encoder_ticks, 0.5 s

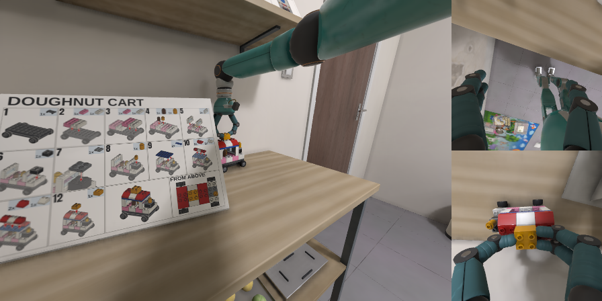R joints 92 69 -76 47 98 -88 -82, 589 -493 128, -1 0 -100, 17 99 0, 26, tips 0 -23 129, 12 20 130, -12 20 130. L joints 102 96 -69 128 108 -90 147, 366 292 222, 1 1 -100, 0 -100 -1, 126, tips 0 75 145, 12 -74 147, -12 -74 147. Torso joints 448. Base. Head -46 15. Camera 170 -67 238, 67 -69 -27, -72 -70 0
3098,2833,1186,2586,3164,1052,1117,26,0,-23,129,12,20,130,-12,20,130,3205,3136,1258,3505,3280,1028,3717,126,0,75,145,12,-74,147,-12,-74,147,448,0,0,2048,1526,2223

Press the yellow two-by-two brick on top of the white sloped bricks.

3091,2830,1187,2585,3164,1059,1117,11,0,-11,123,12,10,126,-12,10,126,3205,3136,1258,3505,3280,1028,3717,126,0,75,145,12,-74,147,-12,-74,147,448,0,0,2048,1527,2223
